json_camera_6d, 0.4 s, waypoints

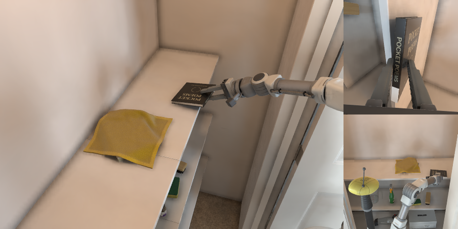R 137 -80 1064, -71 9 70, -46 -81 -36, 25. Camera 648, -2 -77 -64
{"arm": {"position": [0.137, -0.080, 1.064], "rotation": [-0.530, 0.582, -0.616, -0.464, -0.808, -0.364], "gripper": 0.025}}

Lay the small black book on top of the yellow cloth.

{"arm": {"position": [0.126, -0.103, 1.045], "rotation": [-0.527, 0.588, -0.613, -0.487, -0.800, -0.349], "gripper": 0.000}}
